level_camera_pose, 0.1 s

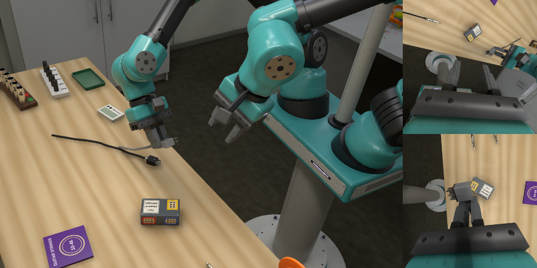R -61 629 751, 40 80 -45, -76 1 -65, 9. L 81 470 620, -34 93 12, -69 -33 64, 38. Camera 836, 4 62 78, 100 -7 0
R485657438540580455424501435009 L520617405466593512431467564038

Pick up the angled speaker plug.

R495647430552567448431497427000 L522614409461591513429461559038
